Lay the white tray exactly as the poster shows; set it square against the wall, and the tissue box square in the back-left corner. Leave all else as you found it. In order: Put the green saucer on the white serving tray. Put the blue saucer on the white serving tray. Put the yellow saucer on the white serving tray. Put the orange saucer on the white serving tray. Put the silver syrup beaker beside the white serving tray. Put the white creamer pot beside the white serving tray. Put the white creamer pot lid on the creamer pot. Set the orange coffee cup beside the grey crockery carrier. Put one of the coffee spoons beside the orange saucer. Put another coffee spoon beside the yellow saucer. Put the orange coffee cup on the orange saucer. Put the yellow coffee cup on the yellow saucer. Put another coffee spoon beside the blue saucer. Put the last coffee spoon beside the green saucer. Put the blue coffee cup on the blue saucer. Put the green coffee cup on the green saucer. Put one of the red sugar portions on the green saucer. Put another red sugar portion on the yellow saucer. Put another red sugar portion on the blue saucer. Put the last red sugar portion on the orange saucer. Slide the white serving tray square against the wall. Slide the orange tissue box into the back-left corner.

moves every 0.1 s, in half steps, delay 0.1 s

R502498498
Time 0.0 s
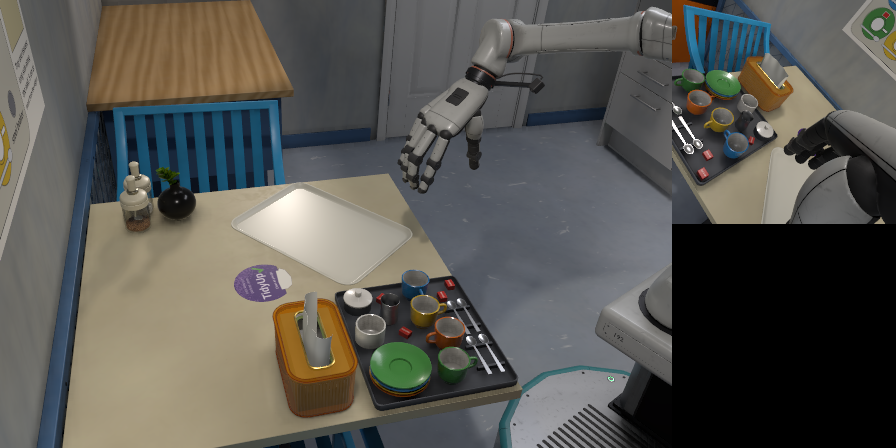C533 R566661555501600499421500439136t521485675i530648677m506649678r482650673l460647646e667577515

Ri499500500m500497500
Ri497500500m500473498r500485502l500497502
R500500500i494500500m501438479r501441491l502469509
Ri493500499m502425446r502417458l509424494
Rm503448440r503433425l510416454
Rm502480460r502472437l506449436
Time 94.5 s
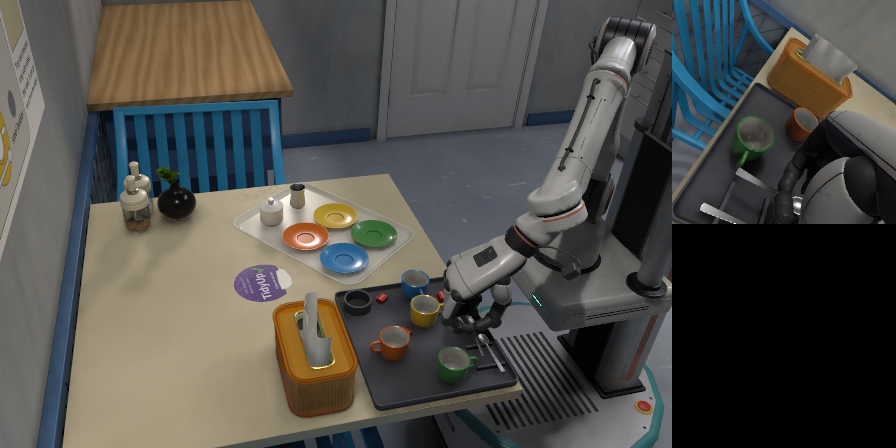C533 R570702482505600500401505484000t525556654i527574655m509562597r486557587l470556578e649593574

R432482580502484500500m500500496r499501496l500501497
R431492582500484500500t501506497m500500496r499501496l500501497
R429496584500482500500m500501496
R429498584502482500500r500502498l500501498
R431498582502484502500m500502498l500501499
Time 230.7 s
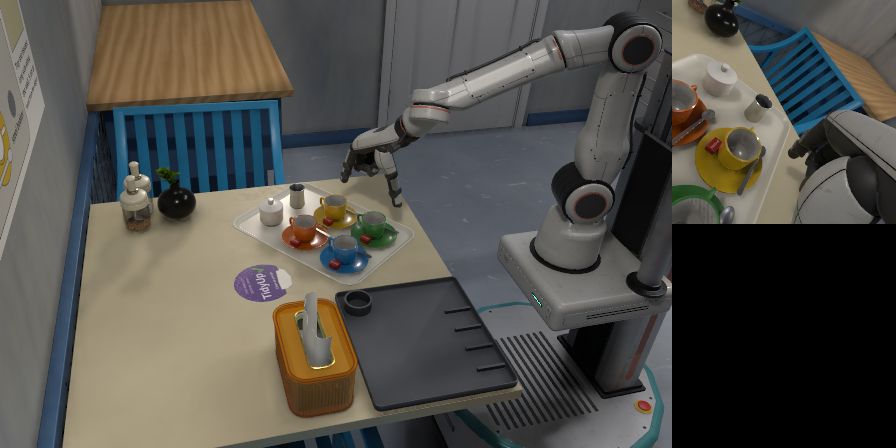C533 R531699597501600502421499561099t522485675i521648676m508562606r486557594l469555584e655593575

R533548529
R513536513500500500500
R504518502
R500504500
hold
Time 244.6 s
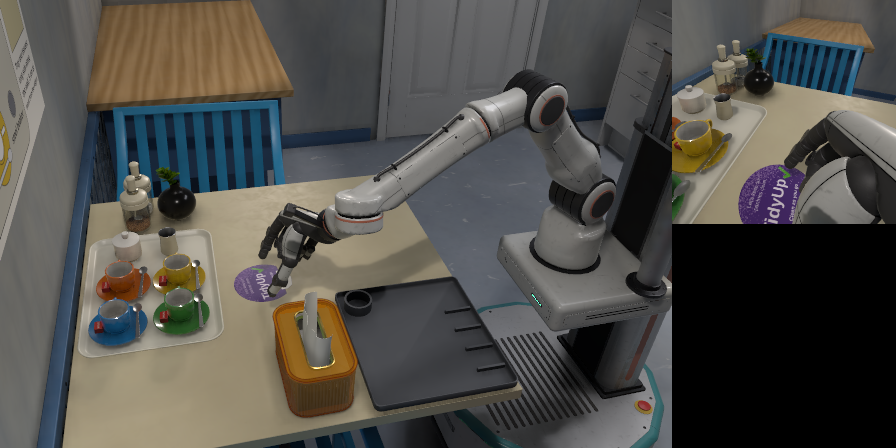C533 R478702521452587487474500596069t521504677i521627678m508562605r486557593l470555584e604610548

R602498527t500505500i500497500m500500499r500500499
R602500529501500494500t500499500i500501500m500500501r500500501
R600500529t500499500
R602500527501500494500
R602500527
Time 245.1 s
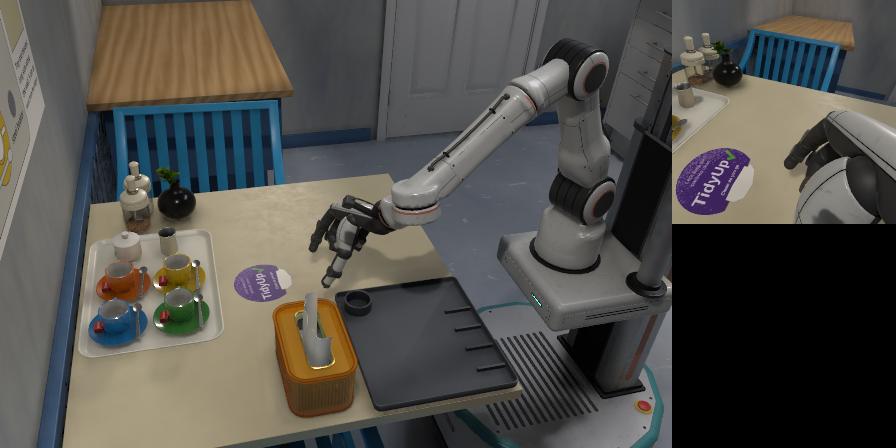C533 R505702528455588487473500596067t521506677i521627678m509562605r486557594l470555584e623599557

R600500527501502494500
R600500527
R600500527501500494500
R602500527
R600500527501500494500
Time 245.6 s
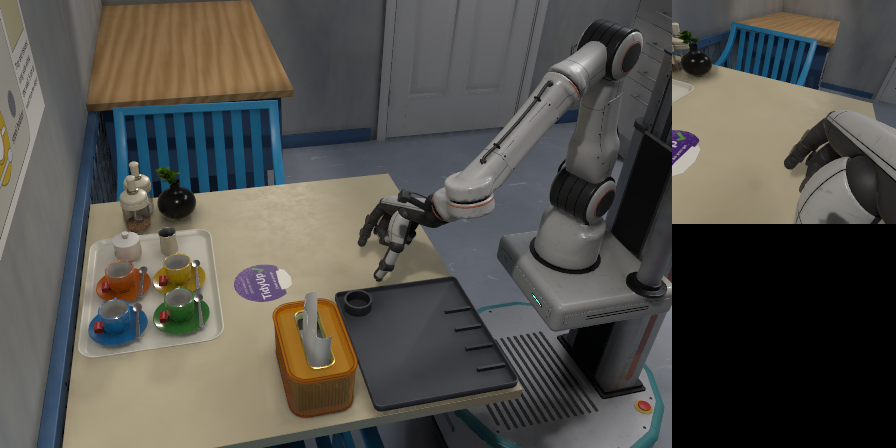C533 R532702535457590488473500596067t521506677i521627678m509562605r486557594l470555584e642594569

R598502527
R591502524501500494500
R570502518
R548500513
R523500508
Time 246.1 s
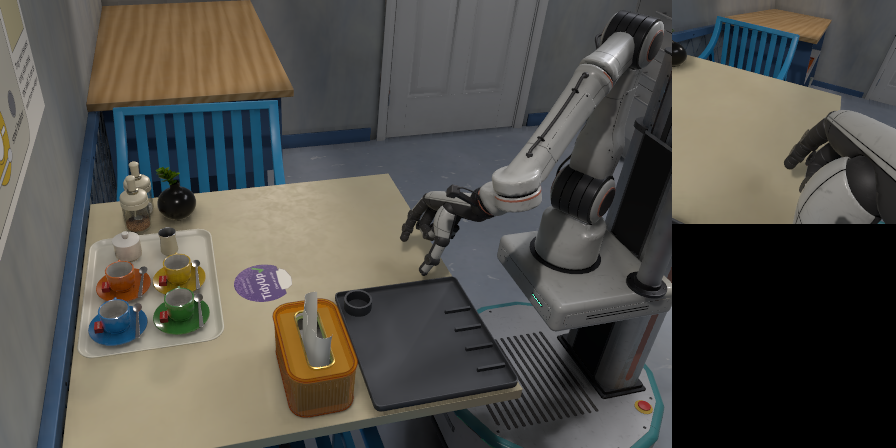C533 R553702540459591489473500596067t521506677i521627678m509562605r486557594l470555584e655593581

hold
R500500500
hold
B500501500
B503506500
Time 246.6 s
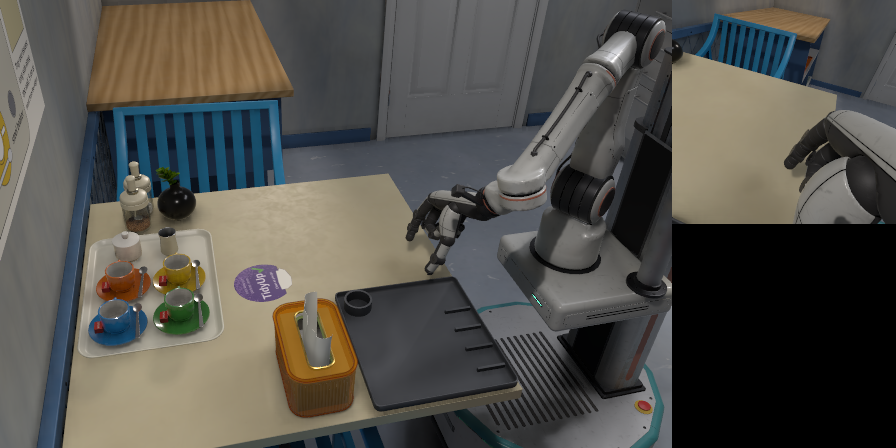C533 R554702540460591489473500596067t521506677i521627678m509562605r486557594l470555584e655593581

B508515500
B514526500
B519537499
B524545499
B527551499
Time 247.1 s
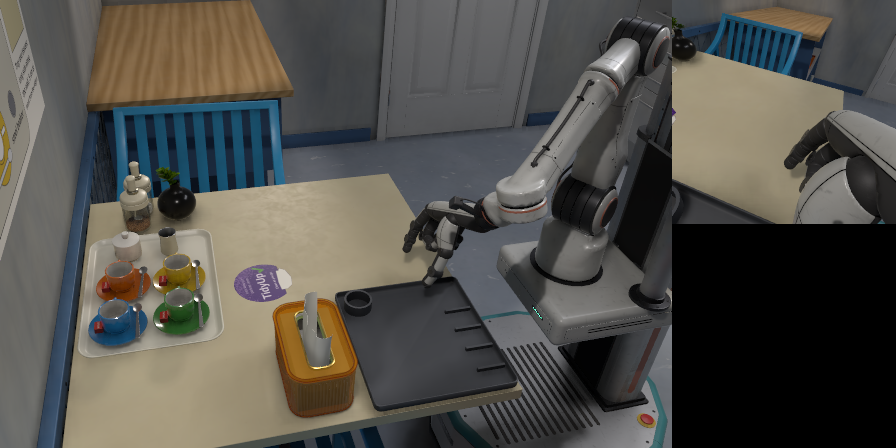C533 R550702524460591489473500596067t521506677i521627678m509562605r486557594l470555584e652593564

B529555499
B530556499
B530557500
B529555500
B526549499
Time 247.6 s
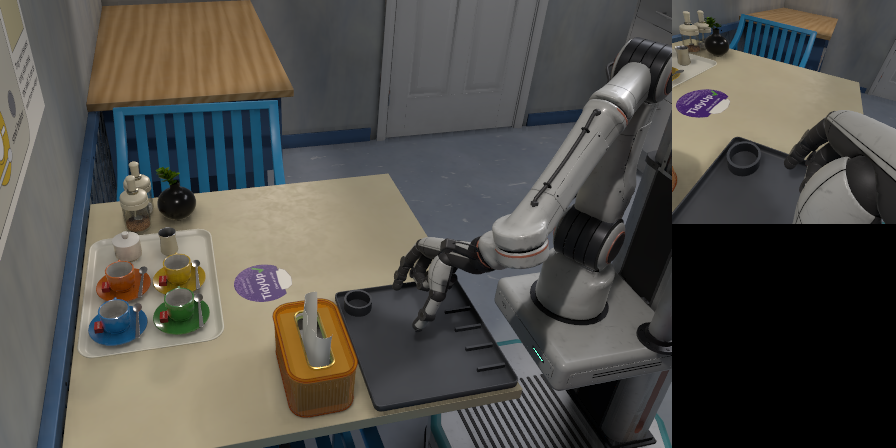C533 R543702493460591489473500596067t521506677i521627678m509562605r486557594l470555584e645593537

B522542499
B518534500
B513525500
B507513500
hold
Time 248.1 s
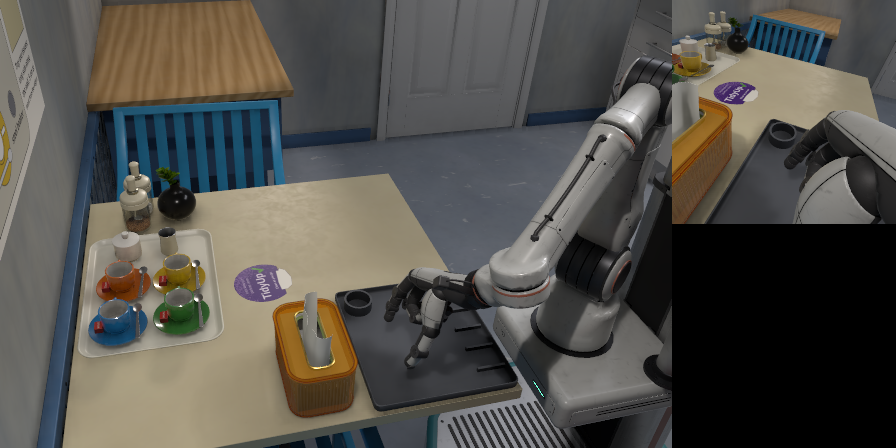C533 R538702472460591490474500597067t521506677i521627678m509562605r486557594l470555584e639593513

hold
hold
hold
R483506494
R464510488
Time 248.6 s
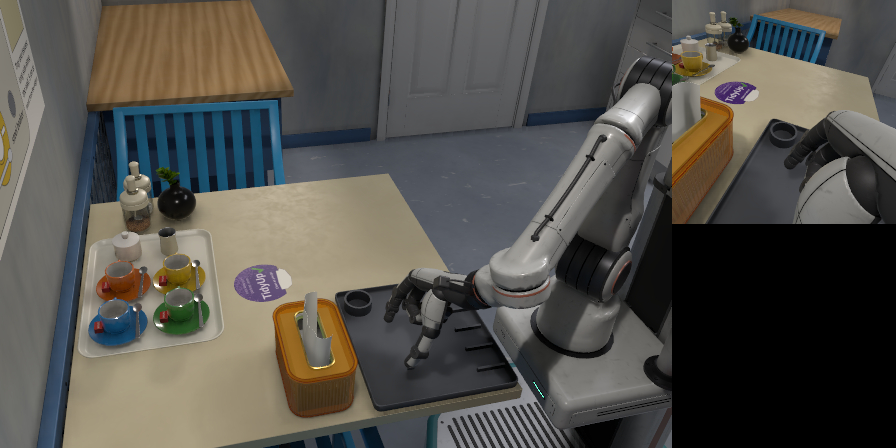C533 R537702472460591489474500596067t521506677i521627678m509562605r486557594l470555584e638593512

R446512482
R437508479
R432504481
R436500483
R448498486
